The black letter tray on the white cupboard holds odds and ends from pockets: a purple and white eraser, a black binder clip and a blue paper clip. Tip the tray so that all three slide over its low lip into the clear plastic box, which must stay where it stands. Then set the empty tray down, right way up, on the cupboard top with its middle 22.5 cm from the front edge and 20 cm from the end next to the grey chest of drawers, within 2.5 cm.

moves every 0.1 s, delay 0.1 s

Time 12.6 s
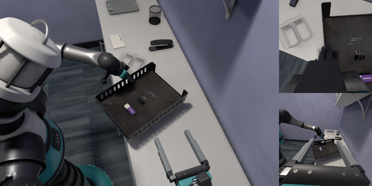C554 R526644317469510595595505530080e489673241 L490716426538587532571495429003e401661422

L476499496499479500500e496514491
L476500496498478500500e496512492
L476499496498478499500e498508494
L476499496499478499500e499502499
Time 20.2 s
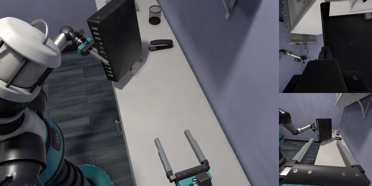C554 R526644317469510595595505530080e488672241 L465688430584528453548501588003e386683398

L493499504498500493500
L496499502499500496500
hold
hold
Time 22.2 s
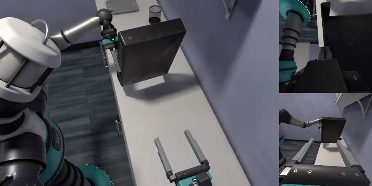C554 R526644317469510595595505530080e489673241 L484683410524572435594500535003e411656425

L524503483516519501500e544495501
L526505482516520500500e544493499
L526506482517520498500e541490497
L527508482517521496500e538489495
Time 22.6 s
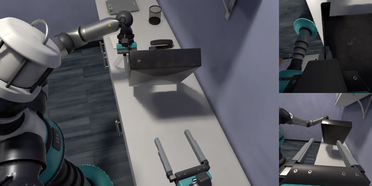C554 R526644317469510595595505530080e489673241 L494685402503587452600500506003e430654425

L528508482517521495500e537488493
L528510482516521494500e533488492
L529512482516521493500e531489490
L529513483516521492500e528497487
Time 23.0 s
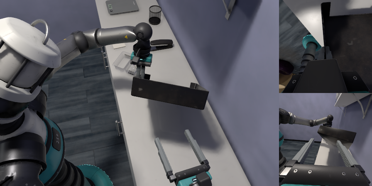C554 R526644317469510595595505530080e488672241 L506690395496597477596498473003e446649421

L530514482515522490500e526503485
L531516481514522489500e523505484
L531517481513521488500
L532517480512521487500
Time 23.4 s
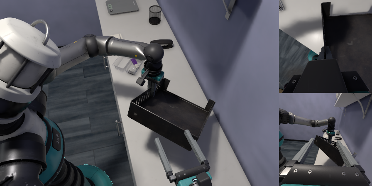C554 R526644317469510595595505530080e489672241 L519697387505600503582497443003e457651414

L532518480512522487500
L533519479511522486500
L533520479509521485500
L533521478506521485500
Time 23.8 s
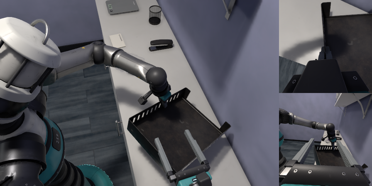C554 R526644317469510595595505530080e488672241 L533705378527595517559498419003e462655407

L533523477504521487500
L530524478503518490500
L527524479501515493500
L522523483499510496500
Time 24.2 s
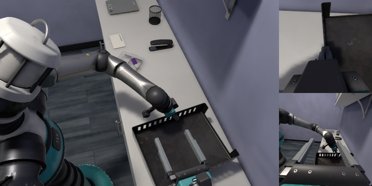C554 R526644317469510595595505530080e488672241 L547715369547587515532498405003e465660401

L515525489498506499500
L508525494
L503523497
L500519499498500500500
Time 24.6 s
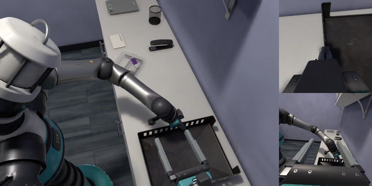C554 R526644317469510595595505530080e488672241 L553726365550586511524498403003e467664396

L500514500
L500507501
L500503501
hold
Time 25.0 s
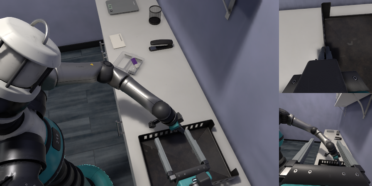C554 R526644317469510595595505530080e488672241 L553731364550586509524496403003e467665395

hold
hold
L500500501501499500540
L500500501501499500540
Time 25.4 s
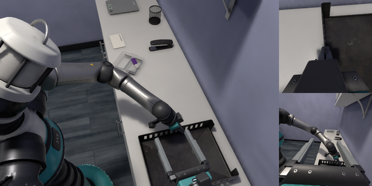C554 R526644317469510595595505530080e488672241 L553731365550586508524496403004e467665395

L500499500500500500540
L500498500500500500540
L500492500500500500540
L500485500500500500540
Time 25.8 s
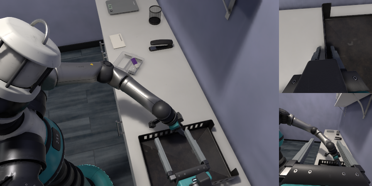C554 R526644317469510595595505530080e488672241 L553730365549587509524496403040e467665395

L500473500500500500536
L498463500
L491457500e498486513
L483456500
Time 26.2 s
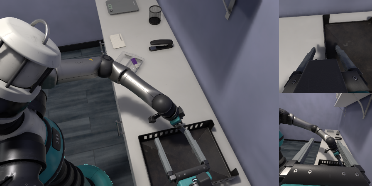C554 R526644317469510595595505530080e488672241 L551715365550586509524496403079e467659400

L474460499
L469468499
L474478499
L483487499
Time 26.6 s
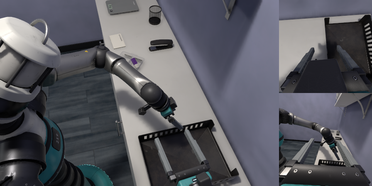C554 R526644317469510595595505530080e488672241 L540701364550586509524496403080e462654407

L492495499
hold
hold
hold
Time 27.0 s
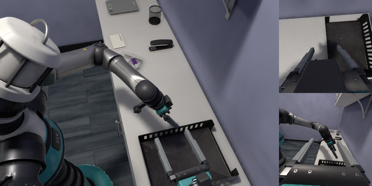C554 R526644317469510595595505530080e488672241 L538699364549586509524496403080e462654408

L500500500
hold
hold
hold
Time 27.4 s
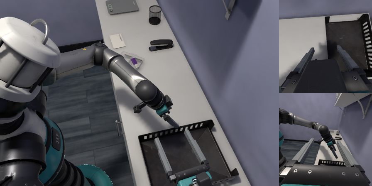C554 R526644317469510595595505530080e488672241 L538699364549587509524496403080e462654408

hold
hold
hold
hold
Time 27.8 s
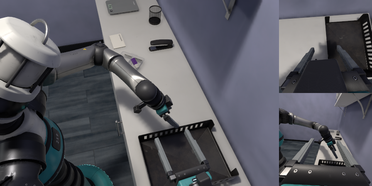C554 R526644317469510595595505530080e488672241 L538699364549587509524496403080e462654408

done
